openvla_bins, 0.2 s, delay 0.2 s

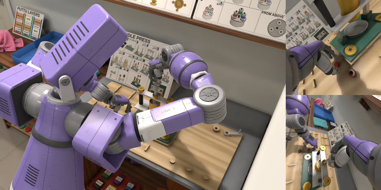R 56 -62 1291, 0 76 65, -41 -59 70, 30, tips 16 25 124, 24 69 126, 7 69 125, -10 40 65. L -103 97 1496, 0 76 65, -74 44 -51, 45, tips 15 -17 124, 24 -76 125, 6 -77 125, -10 -40 66. Base. Camera 1100, 1 -76 -65

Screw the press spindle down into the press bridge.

128 129 128 129 102 106 78 128 128 128 128 128 128 128 128 128 128 128 128 128 128 128 128 128 128 118 128 128 128 128 128 128 128 128 128 128 128 128 128 128 128
